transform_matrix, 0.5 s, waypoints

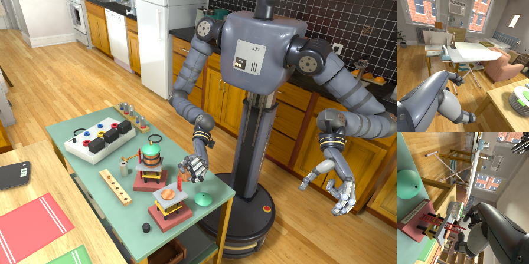R 545 36 901, 84 -25 -49, 28 96 0, 16, tips 17 25 106, 17 68 108, 6 43 74, -10 40 66, -21 39 60. L 495 435 1045, 70 -20 -69, -28 -96 -1, 79, tips 15 0 124, 23 -93 126, 7 -95 125, -10 -40 66, -22 -40 60. Base. Camera 1061 444 1547, -67 -47 -57, -60 80 6
right matrix: -0.471 0.284 0.835 0.545 0.138 0.959 -0.248 0.036 -0.871 -0.002 -0.491 0.901; gripper: 0.016; thumb: 0.017 0.025 0.106; index: 0.017 0.068 0.108; middle: 0.006 0.043 0.074; ring: -0.010 0.040 0.066; little: -0.021 0.039 0.060
left matrix: 0.657 -0.281 0.700 0.495 -0.196 -0.960 -0.201 0.435 0.728 -0.005 -0.686 1.045; gripper: 0.079; thumb: 0.015 0.000 0.124; index: 0.023 -0.093 0.126; middle: 0.007 -0.095 0.125; ring: -0.010 -0.040 0.066; little: -0.022 -0.040 0.060
base: 0.000 0.000 0.000

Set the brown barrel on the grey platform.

right matrix: -0.387 0.488 0.782 0.525 0.504 0.822 -0.264 -0.030 -0.772 0.292 -0.564 0.942; thumb: 0.017 0.025 0.107; middle: 0.006 0.044 0.074; little: -0.021 0.039 0.059
left matrix: 0.548 -0.609 0.574 0.474 -0.433 -0.793 -0.428 0.322 0.716 -0.014 -0.698 0.995; gripper: 0.064; thumb: 0.015 -0.007 0.125; index: 0.024 -0.089 0.126; middle: 0.006 -0.089 0.125; little: -0.021 -0.040 0.059
